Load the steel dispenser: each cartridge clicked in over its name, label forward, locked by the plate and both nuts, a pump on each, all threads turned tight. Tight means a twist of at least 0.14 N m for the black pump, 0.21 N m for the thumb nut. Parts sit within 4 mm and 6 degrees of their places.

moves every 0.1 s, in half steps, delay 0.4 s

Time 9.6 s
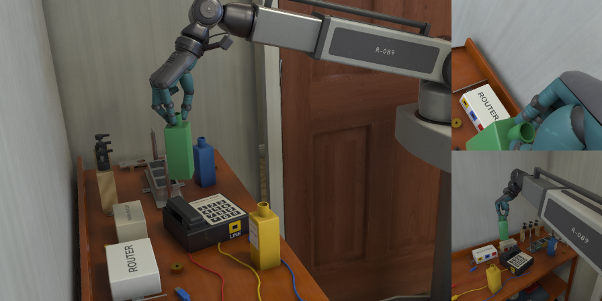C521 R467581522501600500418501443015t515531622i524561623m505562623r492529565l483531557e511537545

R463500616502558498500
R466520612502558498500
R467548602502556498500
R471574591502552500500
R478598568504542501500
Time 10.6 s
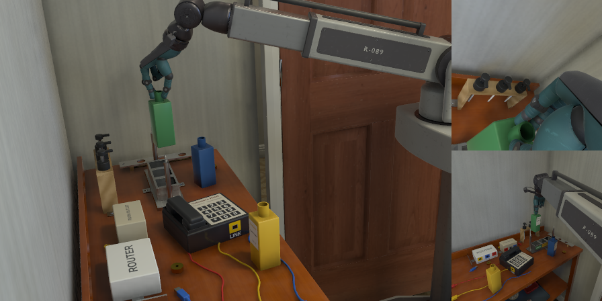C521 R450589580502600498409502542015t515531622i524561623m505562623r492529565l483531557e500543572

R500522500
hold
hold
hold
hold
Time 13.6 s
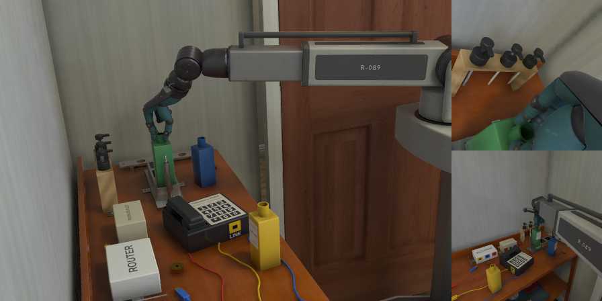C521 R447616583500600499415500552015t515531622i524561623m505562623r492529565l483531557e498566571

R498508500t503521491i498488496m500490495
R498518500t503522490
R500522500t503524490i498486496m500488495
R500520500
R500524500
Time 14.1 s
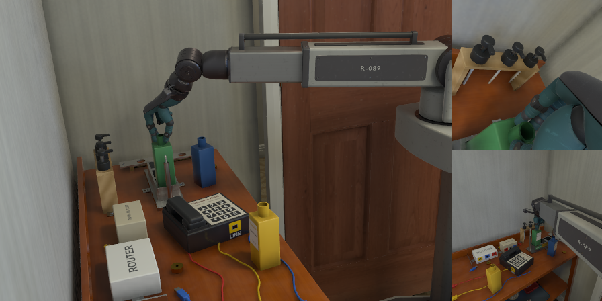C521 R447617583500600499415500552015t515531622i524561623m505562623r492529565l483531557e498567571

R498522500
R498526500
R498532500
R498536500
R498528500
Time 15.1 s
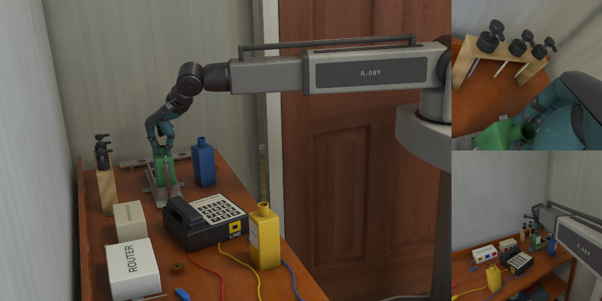C521 R447626583500600499415500552014t515531622i524559622m506560622r492529565l483531557e498575571

R500490500
R500490498
hold
hold
hold
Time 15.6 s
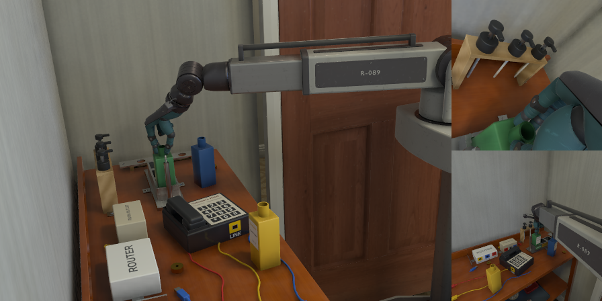C521 R447625583500600499415500552015t515531622i524559622m506561622r492529565l483531557e498574571

R500496500500498500500t502513496i499494499m500494498r500500499
R500498500t500501500i500501500m500501500r500500501
R500498500500498500500t500499500r499500500
R500496500m500501500r500500499
R500484500t500500499i500501500m500501499r500500499
R500470498500498500500
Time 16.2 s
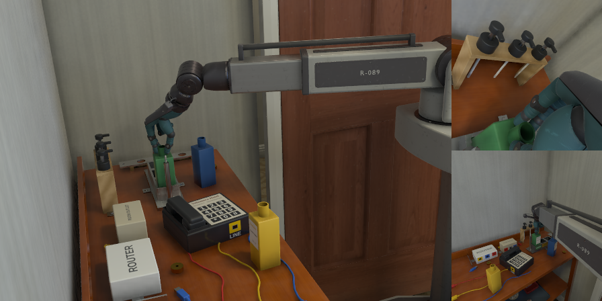C521 R447625583500600499414500551015t515530622i524560622m506561623r492529565l483531557e498574571

R506462489500490500500t500497500i500504501m500504500
R515458478500478500500t500494500i499509500m500507500r500500503l500500502
R535468454500460500500t500493500i499510500m500509501r500499505l499500508
R553480429500448500500t500496500i499507500m500506500r499502509l499500507
R561490414500442500500t500499500r499502507l500501509
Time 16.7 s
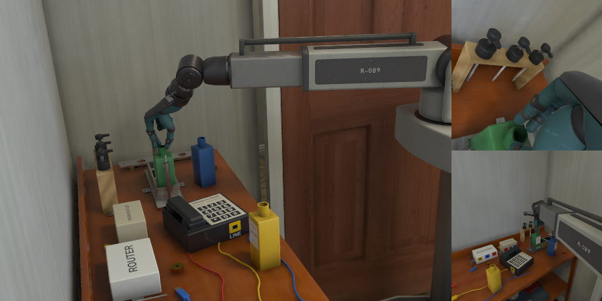C521 R447621583500600499414500550019t515529622i525562623m506563622r492529565l483531557e498571572

R566498406498440498500m501501500r499501504l500501506
R571504401498440498500r500501503l500502506
R573506399498438500500r500501503l500501502
R573508397498438500500l500501502
R573508397498440500500l500501502
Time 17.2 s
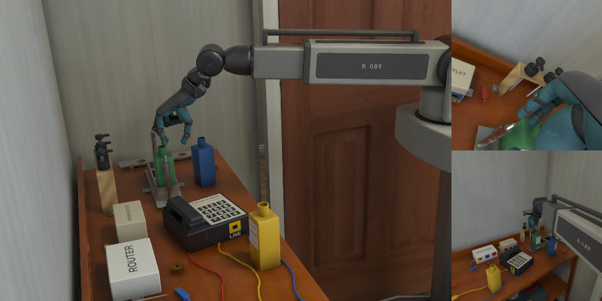C521 R460614566500600500400500508035t515522622i523572623m506572623r492530574l482531566e512565568

R573510397498440498500
R573512397498440498500
R573512399498438498500
R573512401498438498500
R571512401498440498500
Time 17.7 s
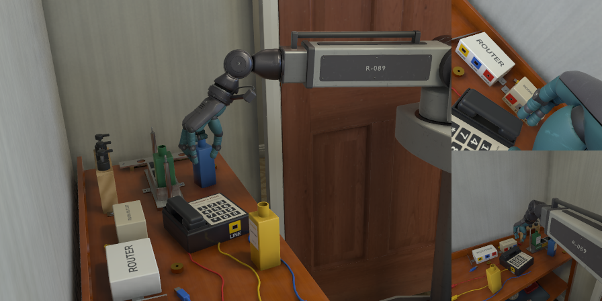C521 R481615538499600501412500453035t515523622i523572623m507572623r492531578l482532570e528566557

R568512405498440498500
R561512416496442497500
R548510430496450497500
R533506452498462498500
R518504474498474498500
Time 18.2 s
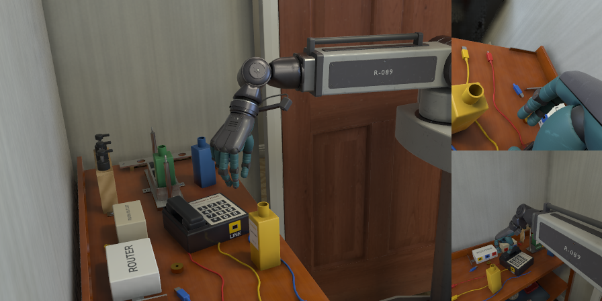C521 R502618510499600501452501412035t515523622i523572623m507572623r491531578l482533570e536568544

R505504491498486498500
hold
hold
hold
hold
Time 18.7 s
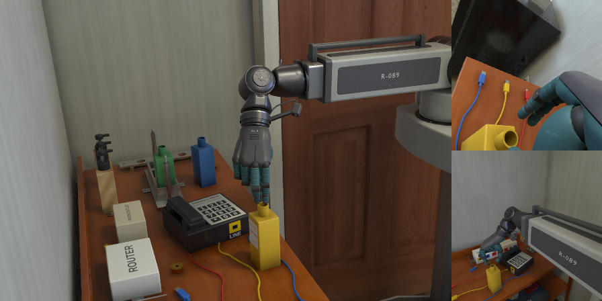C521 R512620497499600500486500401035t515523622i523572623m507572623r491531578l482533570e536570533

hold
hold
R498502502
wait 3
R498508502
R498518502t500502500i500496500m500498500
R498526500t500505500i500492500m500495500
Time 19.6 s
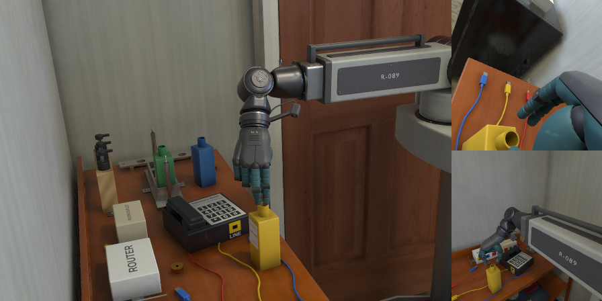C521 R512620497500600500488500401035t515523622i523572623m507572623r491531578l482533570e535570533

R498532500i500492500
R498530500t500504500i500492499m500495500
R498522502t500504500i500493499m500495500
R500512502t500504500m500495500
Rt500499500i500501500m500495500
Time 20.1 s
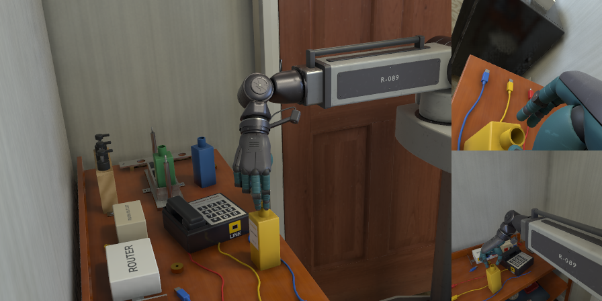C521 R512625497500600500488500401028t515526622i523567623m507569623r491531578l482533570e535573533

Rm500495500
Rt501503499i500498499m500499499
Rt501511497i499494499m499496498r500500497l501499499
Rt501512497i499493499r500499496l501499496
Rt501509498i499494499r500499496l502499496
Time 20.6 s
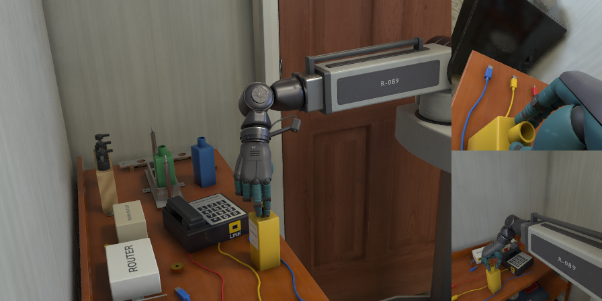C521 R512628497500600500488500401020t514528622i524562623m507563623r491531578l482533570e535577533

Rt501510498i499493499m500494498r500499496l502499496
Rt501512496i499493498r500499496l502500496
Rr500499496l501499496
R498498500r500499496l501499496
R498484502r500499496l500499496
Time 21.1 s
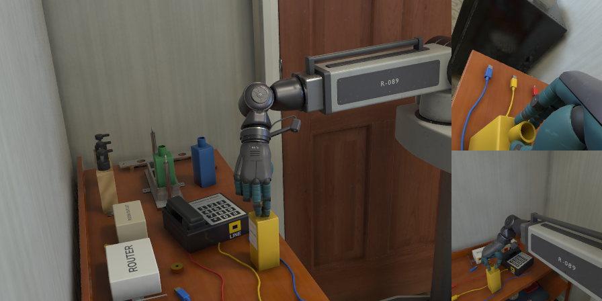C521 R512629497500600500488500401017t515530622i524561623m506562622r492530575l483532566e535577533

R495466503500504500500
R491442509500518500500t502513496i498492498m500493497r500499496l500500498
R481418518502532500500m500494497r500499496l500501498
R467414534500544500500t502514496m500493497r500500496
R453422546500554500500t501516495i499490498m499492497
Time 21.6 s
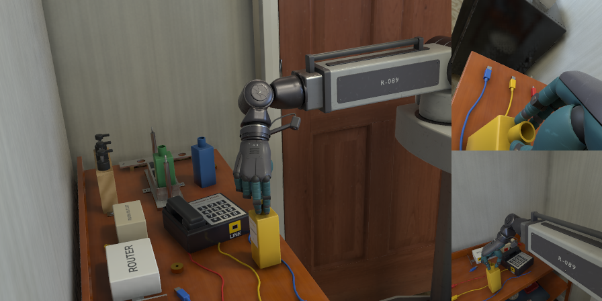C521 R512626497500600500487500401017t515530622i524561622m506562623r492529570l483530560e535576533

R446436553500558498500t501517494r500500497
R441446558500560498500r500500497l501500500
R441454562502560500500
R441460562502560500500
R440466566502560500500
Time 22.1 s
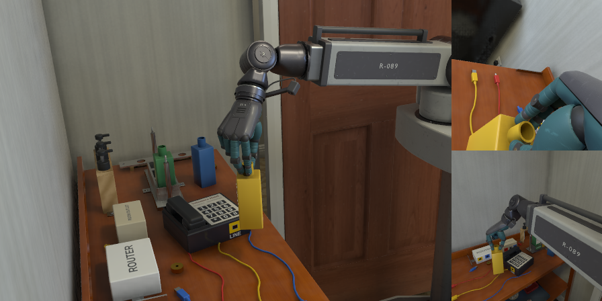C521 R503605505500600500451500413016t515530622i524561623m506561622r492528565l483531557e538560537

R442468568502558500500
R443470571502560500500
R443472571502560500500
R445476571502560500500
R445478573502560500500
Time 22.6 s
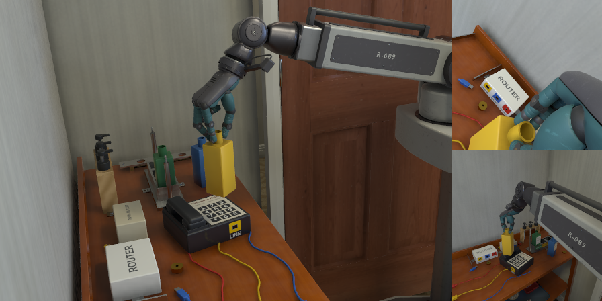C521 R487594522501600500411501454016t515530622i524560622m506561622r492528564l483531556e534550543

R447480573502560500500
R449480574502560500500
R451482576502560500500
R453486576502558500500
R455488576502558500500
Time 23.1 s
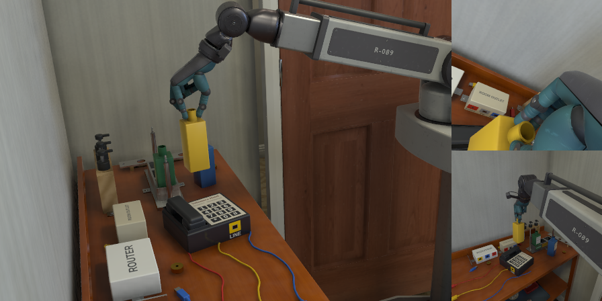C521 R474587540502600499400502504016t515530622i524560622m506561622r492528564l483531556e525543548

R454490578502560498500
R456492579502560498500
R459494577502560500500
R461498577502560500500
R463502577502560498500
